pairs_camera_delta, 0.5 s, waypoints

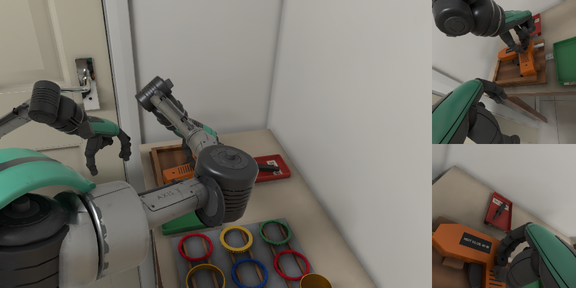R -37 45 967, -3 82 57, 100 2 3, 21, tips 15 28 124, 24 64 125, 7 63 125, -10 41 62, -22 40 56. L -247 42 899, -3 81 58, -67 41 -62, 66, tips 15 -6 124, 24 -88 125, 7 -87 125, -10 -40 66, -21 -39 59. Base. Camera 659, 3 -81 -58

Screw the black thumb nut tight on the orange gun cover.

R: position x=+0 y=+1 z=+0 rotation rx=+1.1 ry=-33.5 rz=-22.5 grip=+6 thumb thumb_x=+0 thumb_y=-4 thumb_z=+0 index index_x=+0 index_y=+3 index_z=+1 middle middle_x=+0 middle_y=+3 middle_z=+0 ring ring_x=+0 ring_y=+0 ring_z=+0 little little_x=+1 little_y=+0 little_z=+0 | L: position x=+0 y=+0 z=+0 grip=+1 thumb thumb_x=+0 thumb_y=+0 thumb_z=+0 index index_x=+0 index_y=+0 index_z=+0 middle middle_x=+0 middle_y=-1 middle_z=+0 ring ring_x=+0 ring_y=+0 ring_z=-1 little little_x=+0 little_y=+0 little_z=+0 | base forward=+0 left=+0 turn_left=+0.0
